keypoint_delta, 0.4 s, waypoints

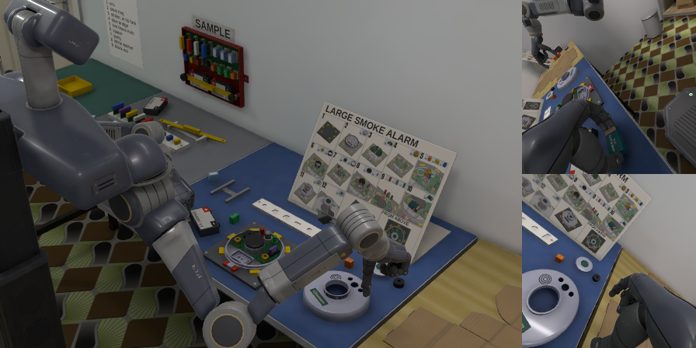R 242 958 1110, 0 100 0, 69 0 72, 48, tips 15 3 125, 15 90 126, 6 43 74, -10 40 66, -21 39 60. L -228 1035 1421, 2 100 -1, -62 2 78, 41, tips 15 -19 124, 24 -74 125, 7 -75 125, -10 -40 58, -21 -41 53. Base. Camera 1070, 0 53 85, 100 1 0

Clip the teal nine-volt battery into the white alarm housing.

R500500500500500500500500500t500500500i500500500m500500500r500500500l500500500 L504478497509500489491500512t501490498i499505499m500506499r499499499l500499498
